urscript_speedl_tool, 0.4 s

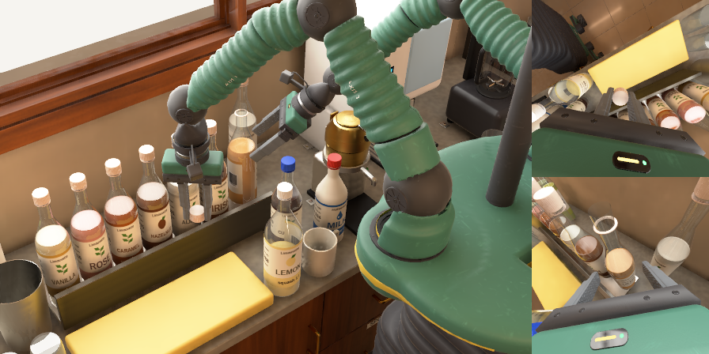R -11 1074 1389, -69 72 3, 4 0 100, 91. L -129 1004 1069, 1 100 0, -100 1 7, 30. Base. Camera 1293, 1 65 76, 100 -1 0

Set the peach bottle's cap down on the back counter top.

speedl(in_tool([0.030, 0.000, -0.221, 0.00, 0.00, 0.00]), a=5) # right
rq_move(43) # right
speedl(in_tool([0.037, 0.008, 0.271, 0.00, 0.00, 0.00]), a=5) # left
rq_move(255) # left
set_base([0.000, 0.000, 0.000])
